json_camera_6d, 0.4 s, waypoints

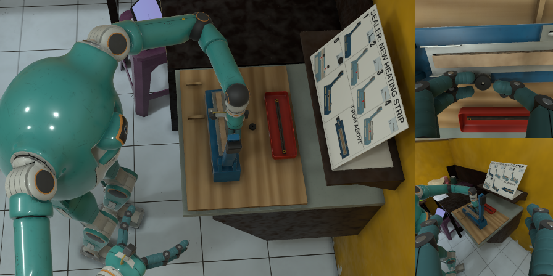R -116 208 1315, 53 -56 63, 82 54 -21, 126, tips 0 -75 146, 12 74 147, -12 74 147. L 85 -21 1942, -3 46 89, -1 -89 46, 25, tips 0 22 130, 12 -20 131, -12 -21 131. Base. Camera 1816, 2 -45 -89
{"right": {"position": [-0.116, 0.208, 1.315], "rotation": [0.220, -0.628, -0.746, 0.817, 0.536, -0.211], "gripper": 0.126, "thumb": [0.000, -0.075, 0.146], "index": [0.012, 0.074, 0.147], "middle": [-0.012, 0.074, 0.147]}, "left": {"position": [0.085, -0.021, 1.942], "rotation": [-1.000, -0.002, -0.027, -0.011, -0.890, 0.456], "gripper": 0.025, "thumb": [0.000, 0.022, 0.130], "index": [0.012, -0.020, 0.131], "middle": [-0.012, -0.021, 0.131]}, "base": [0.000, 0.000, 0.000]}

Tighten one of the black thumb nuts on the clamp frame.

{"right": {"position": [-0.117, 0.207, 1.315], "rotation": [0.220, -0.629, -0.746, 0.818, 0.536, -0.211], "gripper": 0.126, "thumb": [0.000, -0.075, 0.146], "index": [0.012, 0.074, 0.147], "middle": [-0.012, 0.074, 0.147]}, "left": {"position": [0.084, -0.021, 1.943], "rotation": [-0.998, 0.040, -0.051, -0.059, -0.889, 0.455], "gripper": 0.020, "thumb": [0.000, 0.017, 0.130], "index": [0.012, -0.015, 0.131], "middle": [-0.012, -0.016, 0.131]}, "base": [0.000, 0.000, 0.000]}
